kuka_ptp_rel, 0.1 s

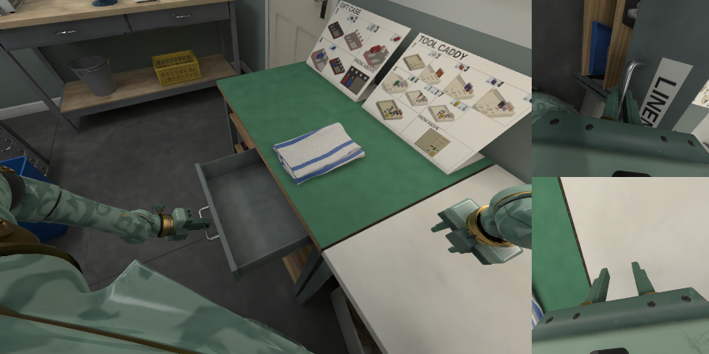R joints 62 55 -70 113 83 -100 -52, 485 -272 876, 28 -6 -96, -64 -75 -14, 40. L joints 35 68 -97 87 50 30 79, 354 346 679, 60 -53 -61, 46 -40 79, 10. Torso joints 320. Base. Head 24 52. Camera 142 30 1349, 56 25 -79, 41 -91 0

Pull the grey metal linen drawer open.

L: PTP_REL {A1 -0.16, A2 0.20, A3 -0.11, A4 -0.04, A5 -0.28, A6 0.40, A7 0.01}
L: GRIP(0.5)
